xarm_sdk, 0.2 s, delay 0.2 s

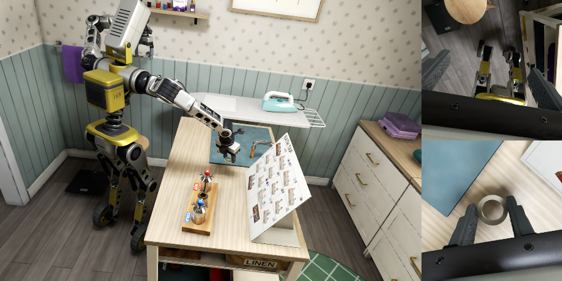R 88 -657 94, 35 -7 -93, -19 -98 0, 41. L 378 143 358, 0 0 -100, 0 -100 0, 110. Base. Camera -918 -1036 852, 76 37 -53, 50 -86 11
right.set_servo_cartesian([88.0, -657.3, 93.8, 179.9, -21.1, -11.0])
right.set_gripper_position(318)
left.set_servo_cartesian([377.7, 142.9, 357.8, 180.0, 0.0, 0.0])
left.set_gripper_position(850)
base.move(0.0, 0.0, 0.0)

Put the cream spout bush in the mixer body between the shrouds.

right.set_gripper_position(276)
base.move(0.0, 0.0, -2.3)
